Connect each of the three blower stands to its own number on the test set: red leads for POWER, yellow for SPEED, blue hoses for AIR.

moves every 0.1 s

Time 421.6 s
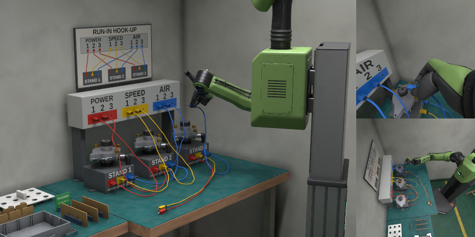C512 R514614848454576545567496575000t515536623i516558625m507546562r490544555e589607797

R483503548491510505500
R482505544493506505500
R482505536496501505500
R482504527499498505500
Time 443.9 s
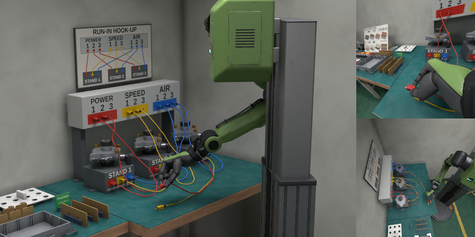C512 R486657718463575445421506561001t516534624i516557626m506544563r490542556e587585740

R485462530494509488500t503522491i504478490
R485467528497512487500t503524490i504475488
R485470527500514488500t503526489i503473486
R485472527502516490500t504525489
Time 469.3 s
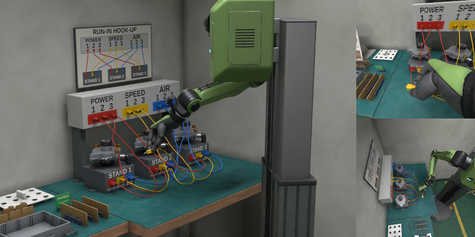C512 R475634741469583453438519576002t517534624i517557625m507545562r489543555e570570776

hold
hold
B500500496
B500500483
B500500465
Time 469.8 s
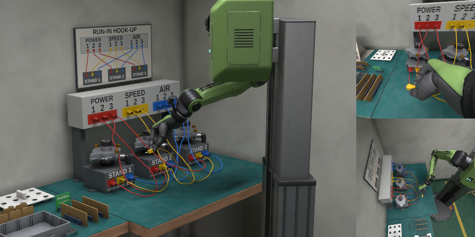C512 R478634744467583455441519578002t517534624i517557625m507545562r489543555e572570776

B500500450
B500500440
B500500437
R500500500 B500500440
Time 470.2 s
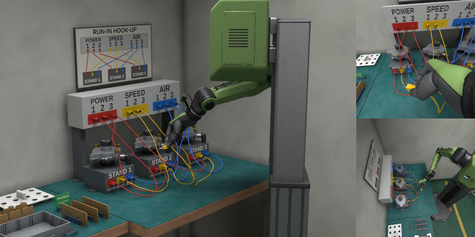C512 R491634757459583461456519587002t517534624i517557625m507545562r489543555e589570772

R500500500 B499500450
B499500464
B499500481
hold
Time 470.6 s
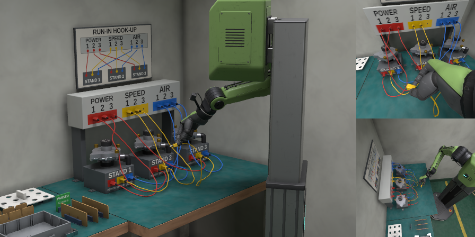C512 R500634763456583465464519591002t517534624i517557625m507545562r489543555e600569768

R498500499
hold
hold
hold
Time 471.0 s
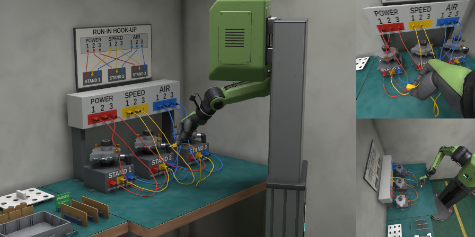C512 R499634762456583465464519591002t517534624i517557625m507545562r489543555e600570768

hold
hold
R498495505501500499500
R496490511502502499500
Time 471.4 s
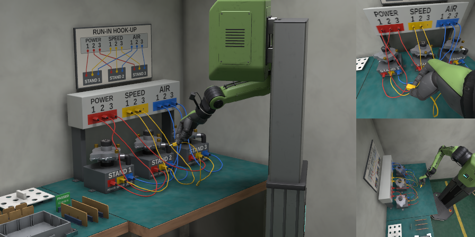C512 R499633764456583466464518592002t517534624i517557625m507545562r489543555e600569769

R494484519504505498500
R492478527506509497500
R490473536507517498500
R488471542508523499500t502515495i502486495m500500501
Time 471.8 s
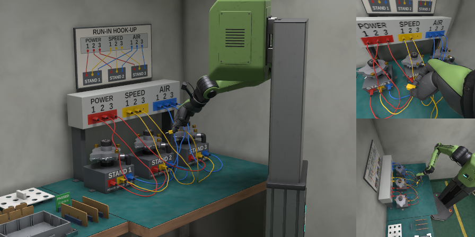C512 R495623778454587483484511598002t517534624i517557625m507545562r489543555e592563780

R488472546509526501500t502517493i502483493
R487474549508527504500t503520492i503480491
R486479552506528506500t503522491i504477490
R484485555504529507500t502524490i504475488
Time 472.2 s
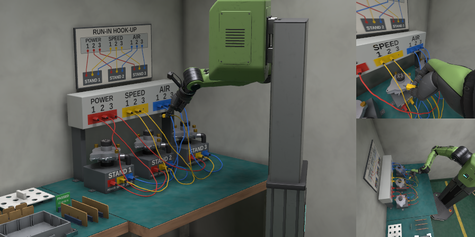C512 R488613800447584512524501597001t518535624i517557625m507545563r489543555e582567783

R483493557502529507500t503525489i504474487
R482500556499527507500
R479506555497524508500
R477510553496520508500
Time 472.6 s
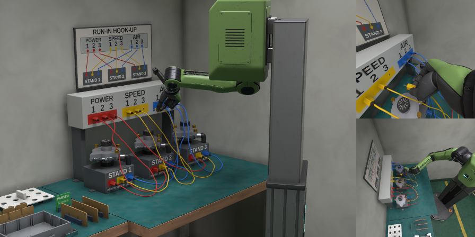C512 R479614825447579531558508581001t518536624i516557625m507545563r489543555e565578781

R477509544497512506500
R478506533498504504500
R483504522
R488502513499500501500
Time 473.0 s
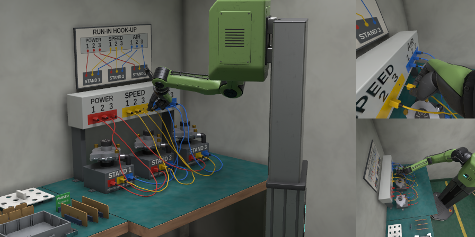C512 R470616838445577532563514576001t518536624i516557625m507545563r489543555e551581780

R493500506t501521491i504477489
Rt500513495i503484494m500500499
Rt500510497i502488496
hold
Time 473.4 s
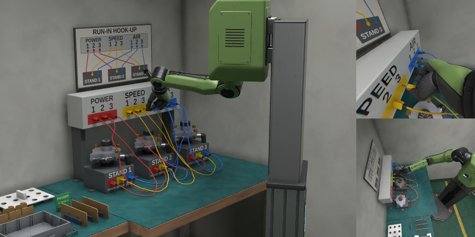C512 R469616839445577531563514576002t517534624i517557625m507545562r489543555e548581780

hold
R500500500500499499500
R500501501500499498500
R499500502
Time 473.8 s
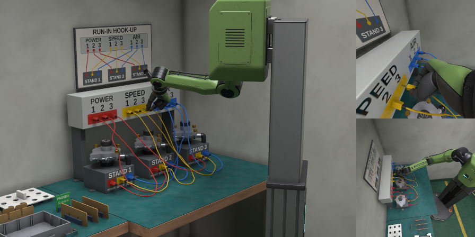C512 R469617840446578531563513577002t517534624i516557625m507545562r489543555e548581780

R497500503
R496500503499500500500
R496500503
hold
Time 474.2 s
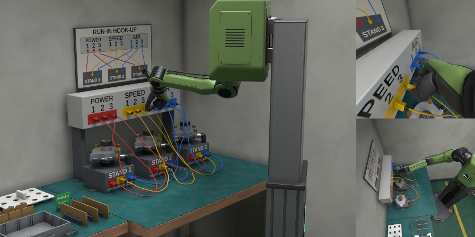C512 R467617841446579530563514576002t516534624i516557625m507545562r489543555e546581780

R498499501t502513496i502487495m500500501
Rt502516495i502484494
R499500501t503518493i503481492
R498500501t504524490i505476489
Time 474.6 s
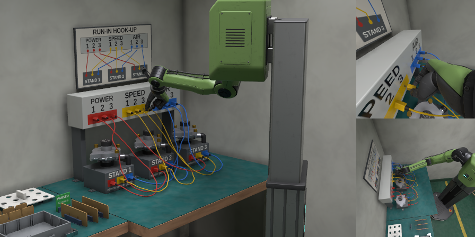C512 R467617841446579530563514576001t516535624i516557625m507545563r489543555e546581780

R495499503500500501500t505534483i507467481
R491499506499500501500t505535481i508464478
R489499506499500501500t505536481i508463478
R490499505t506535482
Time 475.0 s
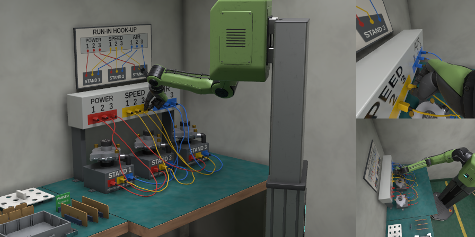C512 R466616842446579529564515576000t515537623i516558625m507545563r489543555e543581779

R490499505500500502500
R489499505
R490499504500499501500
R490498503t505535481
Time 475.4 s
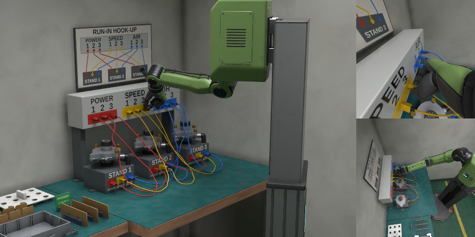C512 R465616842446579529564516575000t515537623i516558626m507545563r489543555e541581779

R489499504500499502500
R489501504
R490500505
hold
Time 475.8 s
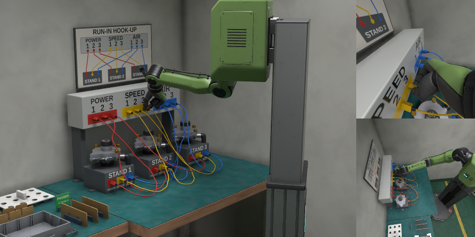C512 R464616842445578529564517575000t513538622i516559626m507545563r489543555e541581779

R494500504501499500500
R498501503
R501501502502499500500
R501501501
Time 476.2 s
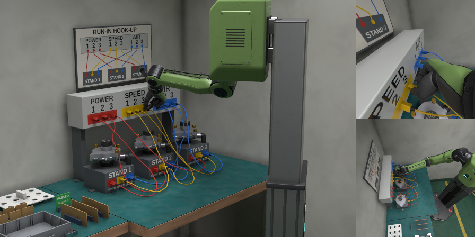C512 R464616842445578530564516576000t514538623i516559626m507545563r489543555e542581779

R500501500
R500501501
R500501501
hold
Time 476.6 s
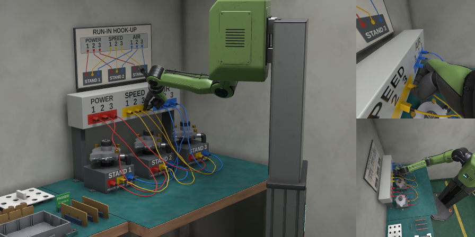C512 R465616842445578530563515576000t515538623i516559626m507545563r489543555e543581780

Rt503527488i506470485
Rt501510497i502489497
Rt500499500i500501500
R499501500t500499500i500502500
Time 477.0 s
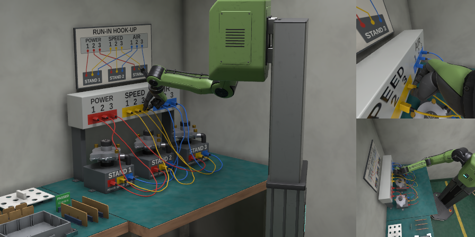C512 R465616843445578530563515576003t515535624i516560626m507545563r489543555e543581780

Rt500498499i499503499
Rt500497499i499504499
Rt500489500i499510500m500498503r500498504
Rt500489501m500499504r500499505
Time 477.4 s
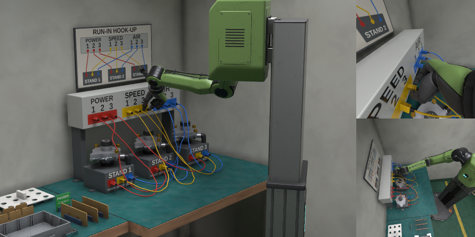C512 R465617843445578530563515576013t515528623i515567625m507544565r489542558e543581780

Rt500493501i500505500m499499508r500500506
Rm499499507r501499506
R501499499m500500506
R504495498501500499500m500500502r500499503
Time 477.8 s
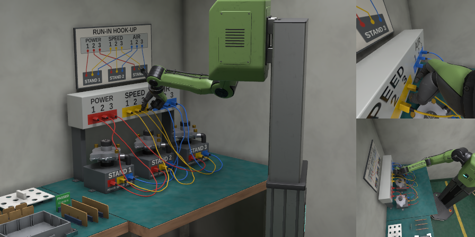C512 R465616842445578530563515576019t514523624i515570625m506543573r490540565e543581780

R507491495502501499500m500501502
R513487489502501498500r500500501
R521485483503502497500
R529485476504503498500
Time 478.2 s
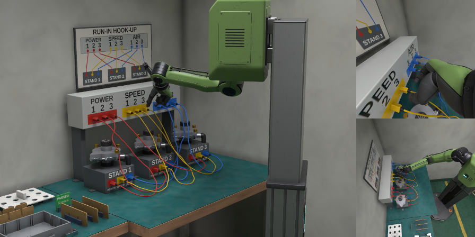C512 R473610837449578535565510575019t514523624i515570625m506544574r490540566e550579781

R536486470505504498500
R541488465505504498500
R543491462505503499500
R544494461504503499500
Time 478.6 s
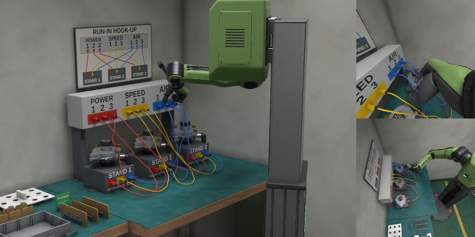C512 R491605822452576543569503572019t514523624i515570625m506544574r490540566e568573784

R544495461503502498500
R542496463502501498500
R539497466501500498500
R534498471500500498500
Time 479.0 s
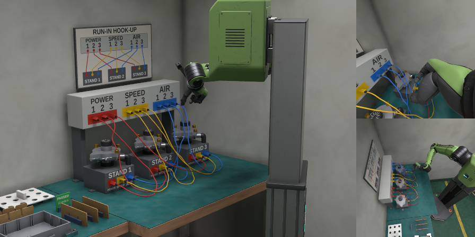C512 R510603807454576546570499572019t514523624i515570625m506544574r490540566e581561788

R527499477499501498500
R518499483
R511500489499502498500
R506501495
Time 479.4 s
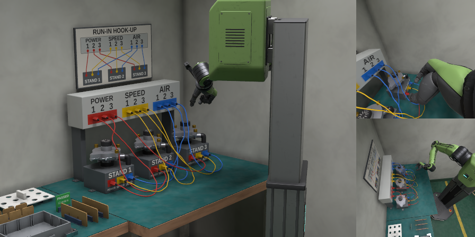C512 R518603801456577546571498570019t514523624i515570625m506544574r490540566e585556789

hold
R500500499500500500500
hold
R499500500t501503500i500497500
R495500504500499500500i500496500
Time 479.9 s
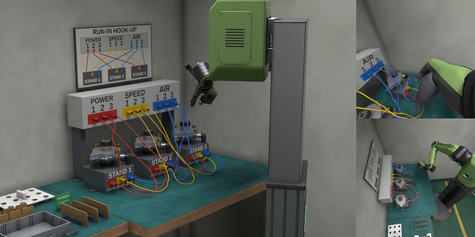C512 R517603801456577546571498570017t515525624i515569625m506544574r490540566e586557788

R490500508501499501500t500503500i500496500
R482501514t500503500i500496500
R475502521500500501500i500497500
R466503528500501502500t500503500
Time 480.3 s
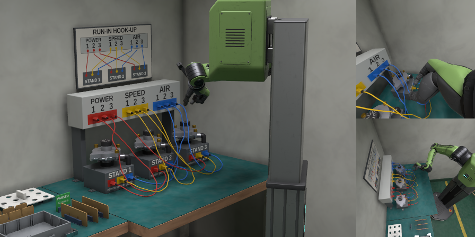C512 R508604808455576546571499571011t515528624i515565625m506544574r490540566e582561787

R459503534499501502500i500496499
R455503538497501501500t501511497i502488496m500500498r500500498
R454504539496500501500t500502500i500497500m500500501r500500501
R455505538496498502500t501508498i501493498m500500498r500500499
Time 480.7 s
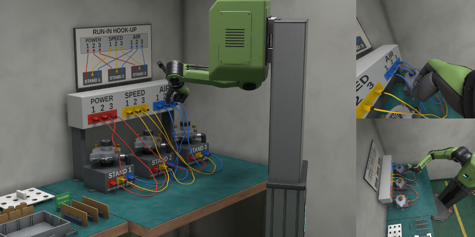C512 R488606824454578542571504570002t516534623i516558624m506544574r490540565e567574784

R458506536496497502500t500498501i499503501m500500501r500500501
R466507530496498503500t499495502i499506502
R473508524497498503500t499494502
R482508516498498503500i499504501
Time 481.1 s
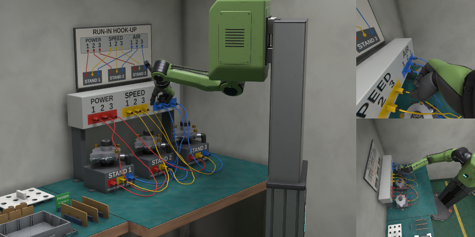C512 R473609836450579536569511572008t515531624i515563626m506544574r490540566e551579781

R489506510499499502500
R496503505
hold
R500500500
hold
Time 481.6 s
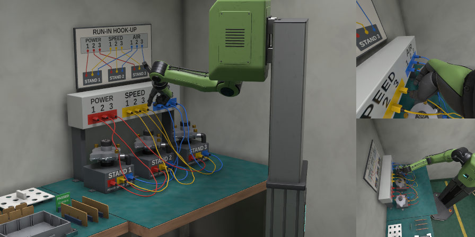C512 R471611838449579535568512572008t515530624i515563625m506544574r490540566e548580781

hold
R500500500500499499500
R500500500500498498500
R498504502500499500500
R494510504499500502500
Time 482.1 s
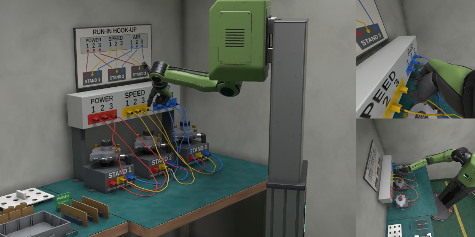C512 R471612838449579534567512573008t515530624i515563625m506544574r490540566e548580781

R491514505498500502500
R491514505497500502500
R495509503
hold
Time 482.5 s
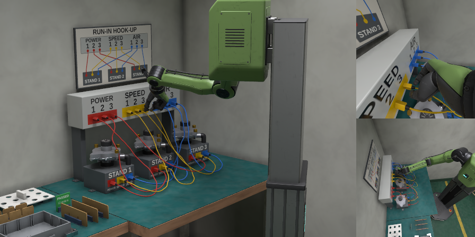C512 R467617840447579531567516573008t515530624i515563625m506544574r490540566e544581779

hold
hold
Rt500505500i500496500
R499500500i501495500
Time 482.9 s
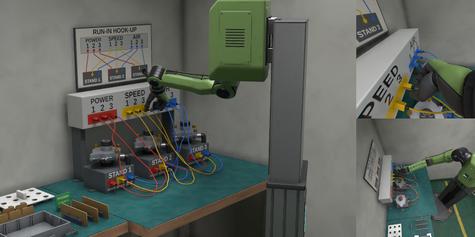C512 R467617840447579531567516573008t515530624i515563625m506544574r490540566e545581779

Rt500505500i501495500
Rt500505500i501495500
Rt500505500i500495500
Rt500503500
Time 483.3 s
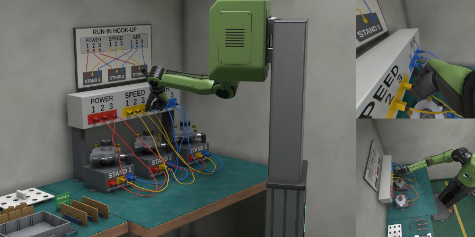C512 R467617840447579531567516573000t515537625i516557626m506544574r490540566e544581779

Rt501509496i502490496m500500499r500500499
R500500500t502519492i504481491m500500497r500500497
Rt503528487i505473486
Rt503529487i503472486m500500497r500500497
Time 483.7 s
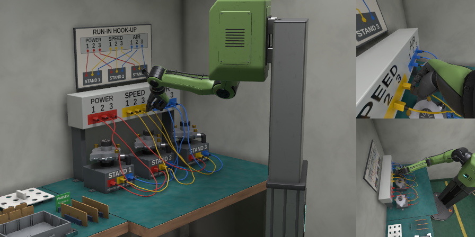C512 R468617840447579531567516572000t516538624i521554625m506544572r490540563e545581779

Rt503531485i502470484m500500497r500500497
R498499501m500500497
R498499501m500500497r500500497
R496499502m500500497
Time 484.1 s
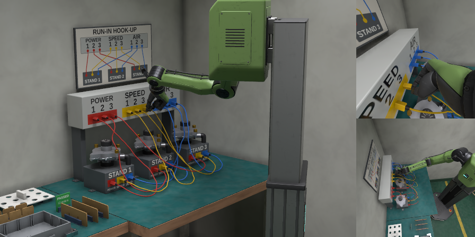C512 R467617840447579531567516573000t514539624i516554625m506544568r490540560e544581779

R493499504500500501500m500500497r500501497
R491498506
R489498507500499501500m500500497r500501498
R489498507
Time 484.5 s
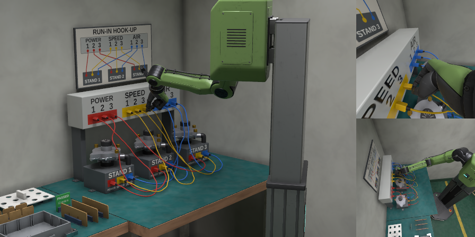C512 R467617841448580530567517572000t512539624i516555625m506544565r490542557e542581779

R488498508500499502500
R488498507t506530486m500501499r500501499
R489498506501498502500
hold
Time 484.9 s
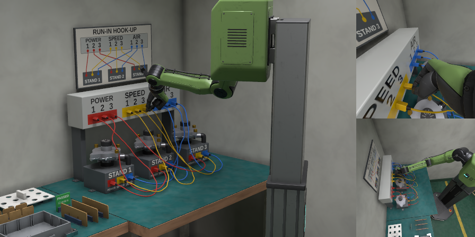C512 R467617841447580530567517572000t512540624i516555626m506545563r490543556e542581779

hold
R492498505
R496498503502499501500
R498499501
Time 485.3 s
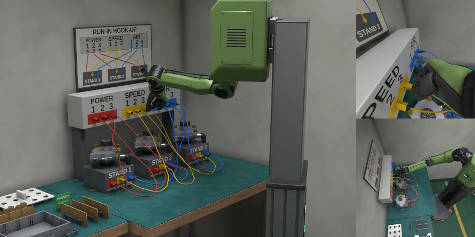C512 R467617840447579531567517572000t513540624i516555626m506545563r490543556e543581779

R500499500501499500500
hold
hold
R499499501
